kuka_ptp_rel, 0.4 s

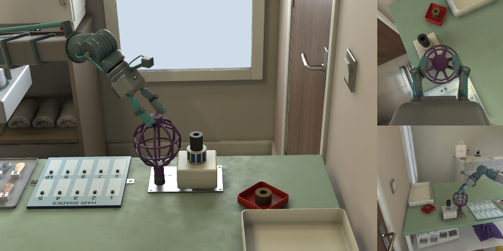R joints 44 105 153 153 15 -67 157, 719 -571 216, 60 -25 -76, -38 -92 0, 56. Torso joints 520. Camera 861 -1924 899, -4 88 -47, 100 2 -3

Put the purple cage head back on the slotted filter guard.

PTP_REL {A1 0.00, A2 -0.05, A3 -0.3, A4 -0.3, A5 0.05, A6 0.07, A7 -0.02}
GRIP(15.9)
